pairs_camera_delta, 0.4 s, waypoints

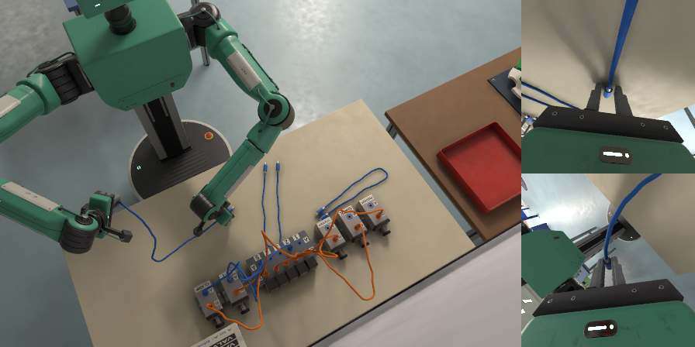R -410 79 1123, 5 -30 95, -24 92 30, 13. L -122 141 1450, 26 17 95, -70 -65 31, 24. Base. Camera 1389, -1 -42 -91

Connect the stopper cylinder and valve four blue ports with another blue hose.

R: position x=+0 y=+0 z=+0 rotation rx=-0.1 ry=+0.0 rz=+0.0 grip=-13 | L: position x=+0 y=+0 z=+0 grip=-24 | base forward=+0 left=+0 turn_left=+0.0
